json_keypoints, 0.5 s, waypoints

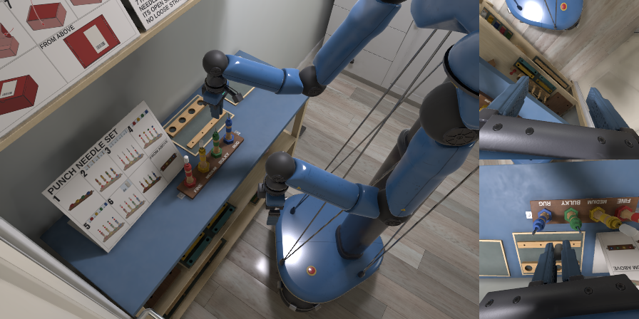R 529 -181 208, 0 -1 -100, 43 90 0, 14. L 353 161 182, 0 0 -100, 0 100 0, 94. Base. Camera 472 628 1143, -2 -55 -84, -100 -1 3
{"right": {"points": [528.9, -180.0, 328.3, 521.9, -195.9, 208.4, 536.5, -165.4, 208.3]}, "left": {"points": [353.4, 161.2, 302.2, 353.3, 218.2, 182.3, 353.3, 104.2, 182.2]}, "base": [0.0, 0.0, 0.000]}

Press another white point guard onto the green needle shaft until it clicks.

{"right": {"points": [531.7, -139.3, 326.6, 527.7, -148.4, 206.6, 536.3, -130.4, 206.6]}, "left": {"points": [353.4, 161.1, 302.2, 353.4, 218.1, 182.3, 353.4, 104.1, 182.2]}, "base": [-0.1, -0.1, 0.000]}
